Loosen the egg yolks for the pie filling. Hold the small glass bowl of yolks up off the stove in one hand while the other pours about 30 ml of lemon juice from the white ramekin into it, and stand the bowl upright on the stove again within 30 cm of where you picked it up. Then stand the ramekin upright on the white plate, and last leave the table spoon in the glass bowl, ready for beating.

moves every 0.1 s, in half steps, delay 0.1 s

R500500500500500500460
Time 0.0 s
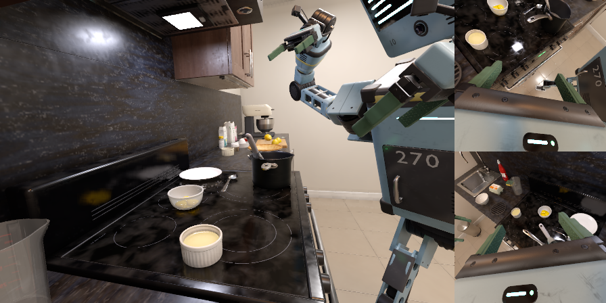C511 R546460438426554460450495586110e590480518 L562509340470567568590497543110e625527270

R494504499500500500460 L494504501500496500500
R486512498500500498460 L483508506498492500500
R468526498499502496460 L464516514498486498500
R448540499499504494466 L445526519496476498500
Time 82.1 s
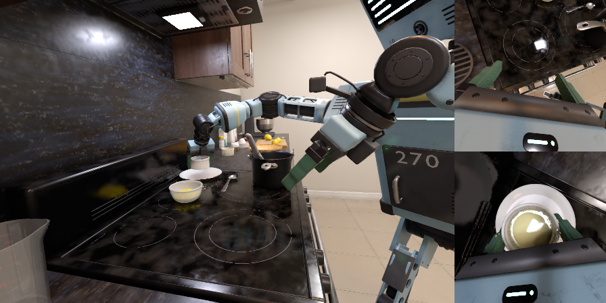C511 R464563501481589542591500542089e548497495 L533531348455576546571500570110e614523280

hold
hold
hold
hold
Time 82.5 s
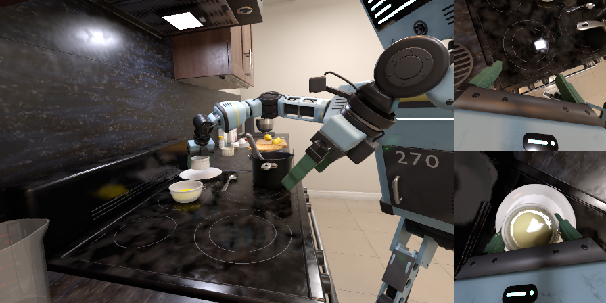C511 R464563501481589542591500542089e548497495 L533531348455576546571500570110e614523280

hold
hold
hold
hold
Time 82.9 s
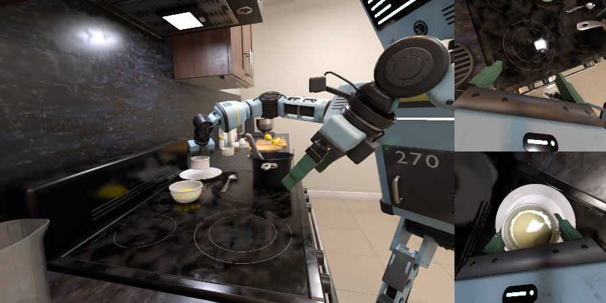C511 R464563501481589542591500542089e548497495 L533531348455576546571500570110e614523280

hold
hold
hold
hold
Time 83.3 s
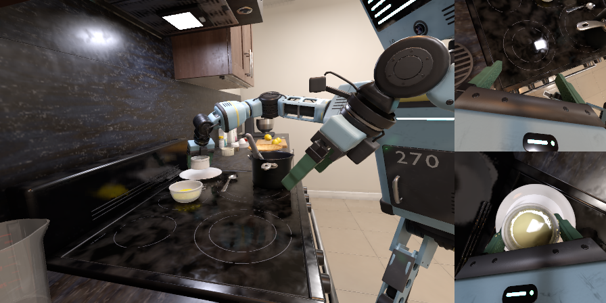C511 R464563501481589542591500542089e548497495 L533531348455576546571500570110e614523280

hold
hold
hold
hold
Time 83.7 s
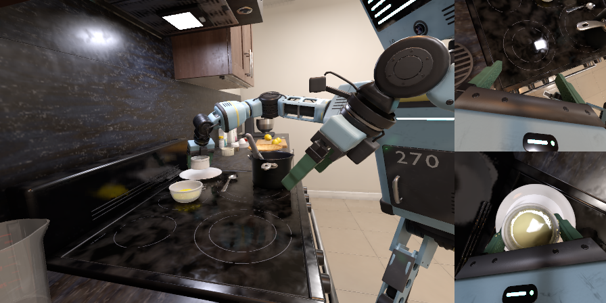C511 R464563501481589542591500542089e548497495 L533531348455576546571500570110e614523280

hold
hold
hold
hold
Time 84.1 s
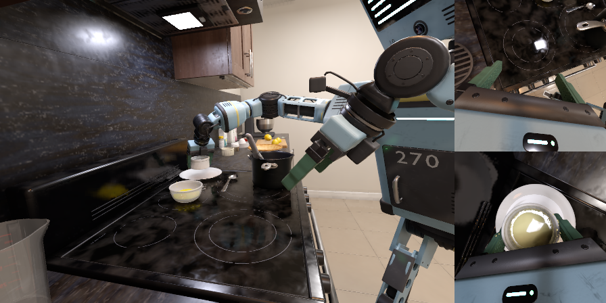C511 R464563501481589542591500542089e548497495 L533531348455576546571500570110e614523280

hold
hold
hold
hold
